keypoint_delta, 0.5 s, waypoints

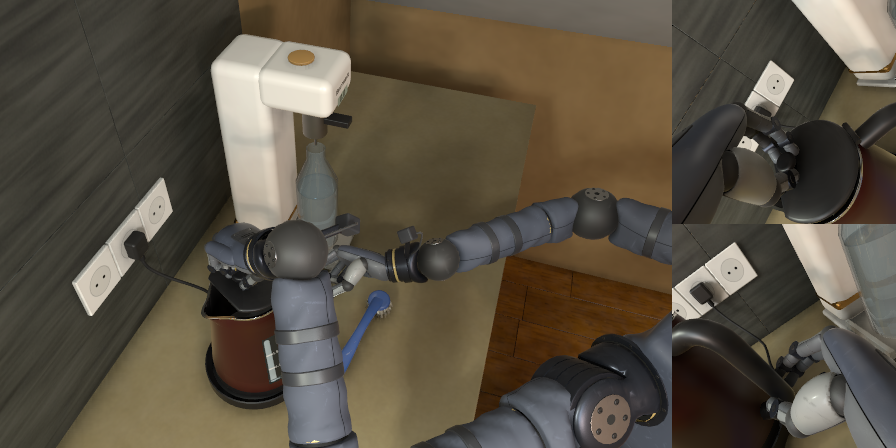R -39 835 656, -76 37 -53, -57 0 82, 17, tips 15 31 123, 24 63 125, 6 63 125, -10 43 56, -22 42 51. L -140 683 560, -23 97 6, 59 18 -79, 11, tips 14 -37 124, 26 -62 125, 5 -64 125, -10 -42 56, -22 -42 51. Camera 932, 0 71 70, 100 0 0

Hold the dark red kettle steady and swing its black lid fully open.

R501501501491500513508500489t503531486i497482493m499484492r500500500l500500500 L534482530455485474469490457t505467483i495519492m500516493r500500500l501501500
